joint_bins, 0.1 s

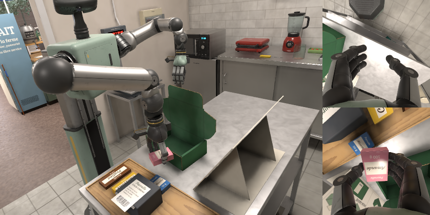R joints 105 39 -116 108 -71 6 19, 508 -207 974, 1 0 -100, -74 67 -1, 51, tips 0 -35 145, 23 33 147, 0 33 147, -23 33 147. L joints 131 74 -120 126 -84 20 52, 401 334 1086, -1 -17 -99, 0 99 -17, 46, tips 0 33 145, 23 -31 146, 0 -31 147, -23 -31 146. Torso joints 794. Base. Camera 854 -799 1516, -42 79 -44, 90 42 -11

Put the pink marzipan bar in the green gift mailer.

126 114 130 120 129 131 124 73 128 128 128 128 128 128 128 128 128 128 128 128 128 128 128 128 128 128 128 93 128 128 128 128 128 128 128 128 128 128 128 128 128 128 128 128
